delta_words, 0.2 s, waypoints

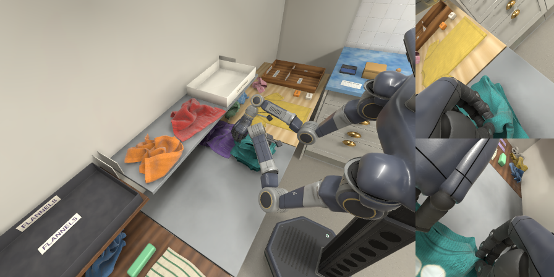R 118 853 822, -17 98 7, -63 -6 -77, 0, tips 16 44 122, 22 58 125, 4 56 124, -13 53 121, -28 55 109. L 239 853 733, -5 100 -2, -64 -5 -77, 0, tips 16 -43 121, 21 -58 125, 4 -57 125, -13 -54 122, -27 -55 110. Base. Camera 978, -6 71 70, 100 8 0

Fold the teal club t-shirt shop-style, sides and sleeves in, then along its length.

R right 7 up 7 away 9 tipnear 1 tipleft 1t501508497i499493498m500499499r500500500l500500500 L right 7 up 7 away 8 tipnear 1 tipleft 1t501492497i499507498m500502498r500500500l500500500 B500500500
